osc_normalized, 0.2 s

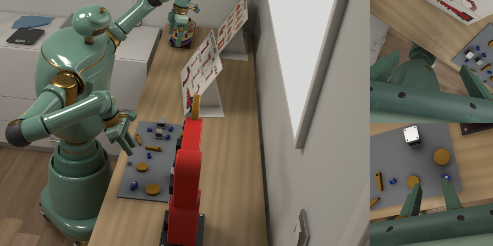R 431 -422 167, 46 3 -89, 11 -99 2, 36. L 440 176 342, -14 -2 -99, 48 -88 -5, 110. Base. Camera 808 -1513 1128, -14 80 -59, 97 21 6

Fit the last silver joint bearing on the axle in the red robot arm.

[-0.086, 0.191, -0.200, -0.016, 0.230, -0.009, 0.35, 0.000, 0.000, 0.000, 0.000, 0.000, 0.000, -1.00, 0.000, 0.000, 0.000]
